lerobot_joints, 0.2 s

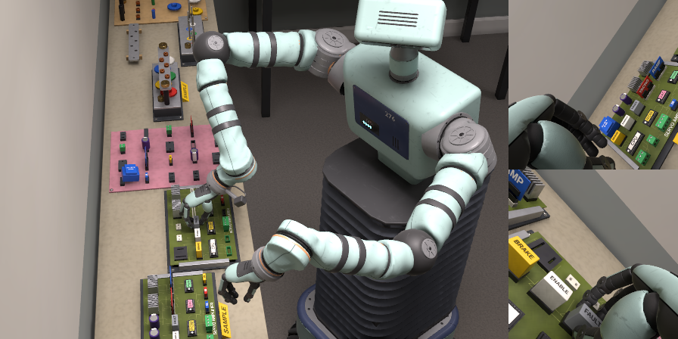R joints 107 50 -112 110 -153 86 -78, 549 -169 841, 6 -2 -100, 86 -50 6, 10, tips 13 29 103, 23 51 105, 1 51 104. L joints 81 41 -23 60 101 -102 11, 681 201 1024, 0 0 -100, -71 70 0, 10, tips 13 -28 105, 18 -51 105, 4 -51 106. Torso joints 193. Base. Camera 1195 930 2160, -45 -59 -67, -80 60 0
{"right_j1.pos": 107.0, "right_j2.pos": 50.3, "right_j3.pos": -112.4, "right_j4.pos": 109.5, "right_j5.pos": -153.1, "right_j6.pos": 85.8, "right_j7.pos": -78.2, "right_grip.pos": 12, "right_thumb_x.pos": 12.9, "right_thumb_y.pos": 28.9, "right_thumb_z.pos": 103.4, "right_index_x.pos": 23.0, "right_index_y.pos": 51.1, "right_index_z.pos": 104.9, "right_middle_x.pos": 1.4, "right_middle_y.pos": 50.9, "right_middle_z.pos": 104.3, "left_j1.pos": 81.1, "left_j2.pos": 41.2, "left_j3.pos": -23.5, "left_j4.pos": 60.2, "left_j5.pos": 101.4, "left_j6.pos": -101.8, "left_j7.pos": 10.8, "left_grip.pos": 13, "left_thumb_x.pos": 12.8, "left_thumb_y.pos": -28.0, "left_thumb_z.pos": 104.7, "left_index_x.pos": 17.8, "left_index_y.pos": -50.6, "left_index_z.pos": 105.2, "left_middle_x.pos": 3.6, "left_middle_y.pos": -51.0, "left_middle_z.pos": 105.5, "t1.pos": 193.1, "forward.pos": 0.0, "left.pos": 0.0, "turn_left.pos": 0.0}

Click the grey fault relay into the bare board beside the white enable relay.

{"right_j1.pos": 106.9, "right_j2.pos": 50.1, "right_j3.pos": -112.5, "right_j4.pos": 109.4, "right_j5.pos": -153.2, "right_j6.pos": 85.8, "right_j7.pos": -78.0, "right_grip.pos": 15, "right_thumb_x.pos": 12.9, "right_thumb_y.pos": 27.5, "right_thumb_z.pos": 102.3, "right_index_x.pos": 23.4, "right_index_y.pos": 53.1, "right_index_z.pos": 104.0, "right_middle_x.pos": 0.0, "right_middle_y.pos": 52.9, "right_middle_z.pos": 103.3, "left_j1.pos": 81.0, "left_j2.pos": 41.2, "left_j3.pos": -23.5, "left_j4.pos": 60.3, "left_j5.pos": 101.4, "left_j6.pos": -101.8, "left_j7.pos": 10.8, "left_grip.pos": 12, "left_thumb_x.pos": 12.8, "left_thumb_y.pos": -28.0, "left_thumb_z.pos": 104.8, "left_index_x.pos": 17.7, "left_index_y.pos": -50.9, "left_index_z.pos": 105.8, "left_middle_x.pos": 3.6, "left_middle_y.pos": -51.1, "left_middle_z.pos": 105.6, "t1.pos": 193.3, "forward.pos": 0.0, "left.pos": -0.1, "turn_left.pos": 0.0}
